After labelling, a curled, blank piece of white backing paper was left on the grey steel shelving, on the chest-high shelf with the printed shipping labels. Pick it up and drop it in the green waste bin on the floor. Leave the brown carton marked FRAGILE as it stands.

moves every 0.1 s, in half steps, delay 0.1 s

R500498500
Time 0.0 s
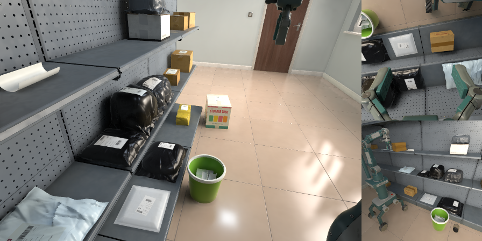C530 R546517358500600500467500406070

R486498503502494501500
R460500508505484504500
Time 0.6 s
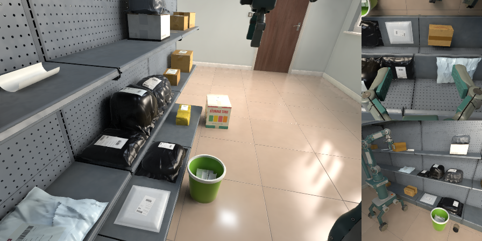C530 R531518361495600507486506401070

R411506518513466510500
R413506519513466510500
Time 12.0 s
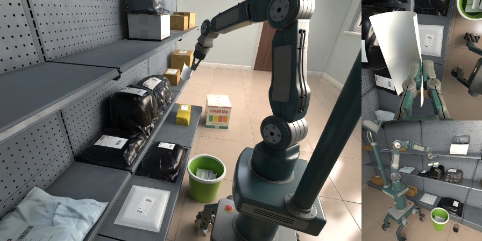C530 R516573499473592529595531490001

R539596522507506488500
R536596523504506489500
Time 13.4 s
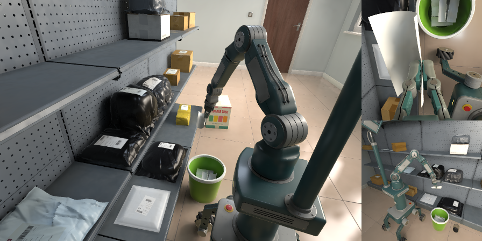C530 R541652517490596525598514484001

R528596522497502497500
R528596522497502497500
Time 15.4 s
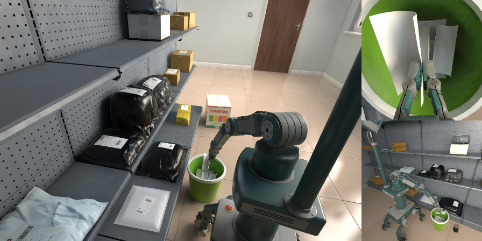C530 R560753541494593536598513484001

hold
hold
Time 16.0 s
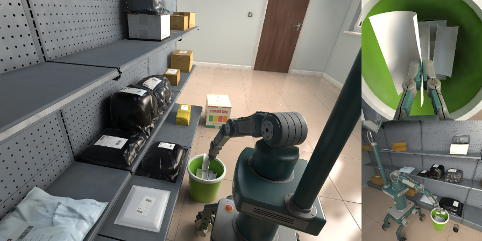C530 R560753541494593537598513484001

hold
hold
R500496500500500500540
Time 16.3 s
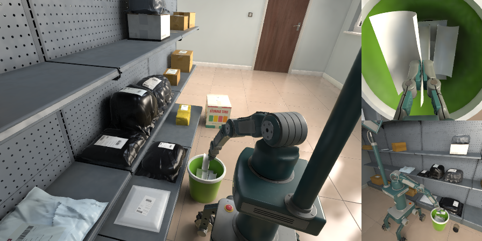C530 R559753541494593537598513484001

R500496500500500500540
R501496498500500500540
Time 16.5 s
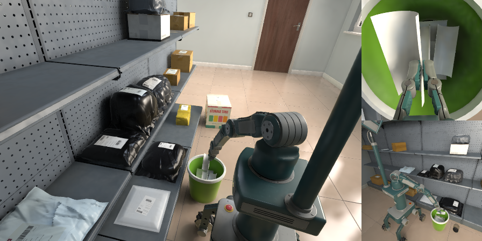C530 R559753541494593536598513484006

R501494498500500500540
R500494500500500500540
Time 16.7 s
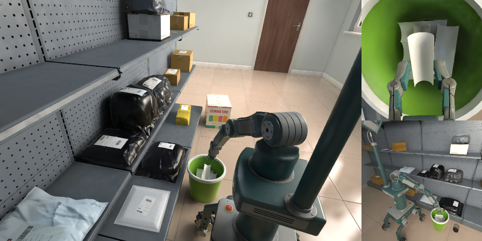C530 R559753541494593536598513484039

R500496500500500500522
R501498498
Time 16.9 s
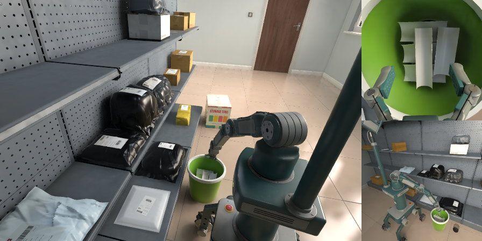C530 R559752541494593536598513484070

hold
R501484496
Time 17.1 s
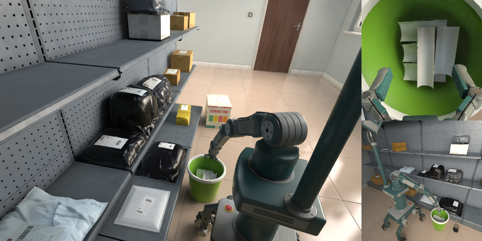C530 R559752541494593536598513484070

R501464492496500500500
R503444486492500499500
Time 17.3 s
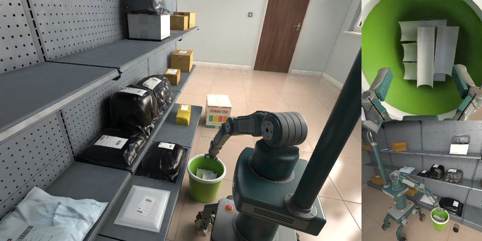C530 R559750541494593536598513484070

R504430480490500498500
R504428480490500498500
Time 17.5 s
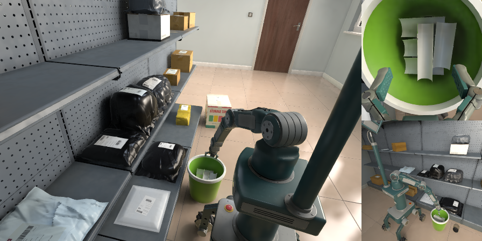C530 R560744539494594533598512483070

R502440484490500498500
R503462488
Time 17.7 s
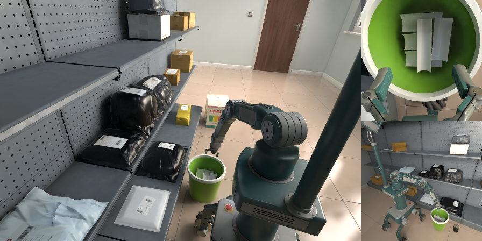C530 R560737537495595530598511483070

R500482494
R501494498498500499500
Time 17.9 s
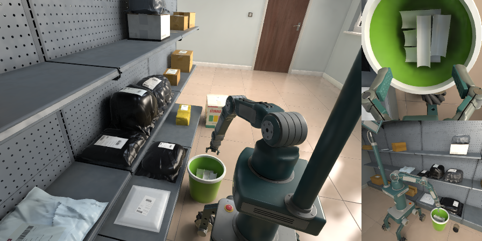C530 R560734536495596528598510482070

R500496500
hold
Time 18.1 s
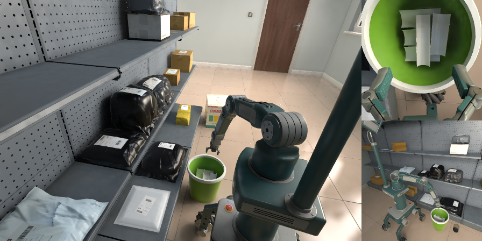C530 R560734536496596527598509482070

hold
hold
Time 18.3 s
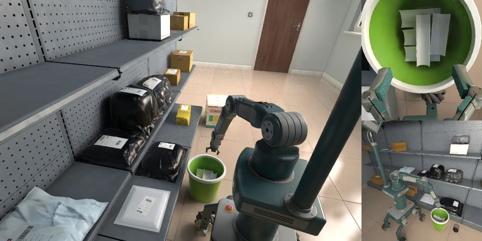C530 R560734536496596527598509482070

hold
hold
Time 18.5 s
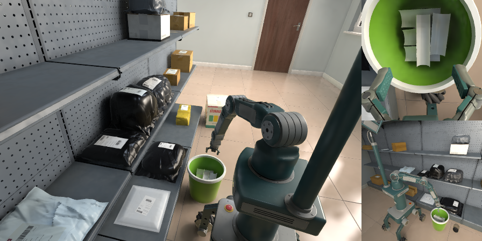C530 R560734536496596527598509482070

hold
hold
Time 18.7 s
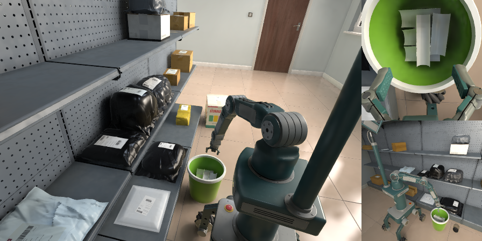C530 R560734536496596527598509482070

hold
hold
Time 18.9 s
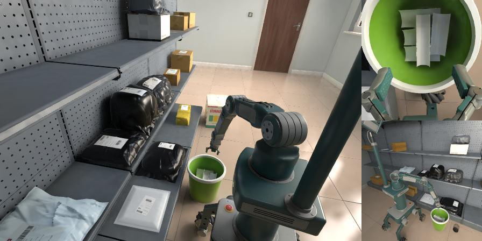C530 R560734536496596527598509482070

done
